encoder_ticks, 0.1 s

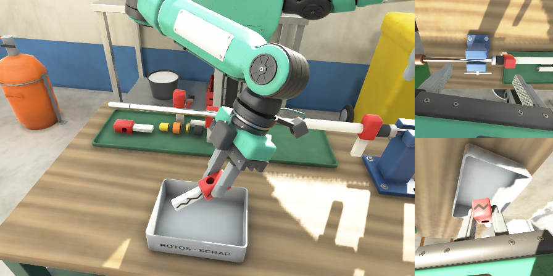R joints 94 -17 -102 40 -102 91 -72, 724 125 106, 28 -32 -91, 77 64 1, 27. L joints 140 71 -125 102 107 -99 28, 506 475 263, 0 0 -100, 0 -100 0, 110. Torso joints 546. Camera 1035 194 454, -76 -21 -62, -29 96 3
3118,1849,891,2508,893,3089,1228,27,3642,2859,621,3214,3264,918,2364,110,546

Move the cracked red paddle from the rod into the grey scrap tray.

3112,1841,884,2496,886,3085,1224,0,3642,2859,622,3214,3264,918,2364,110,546
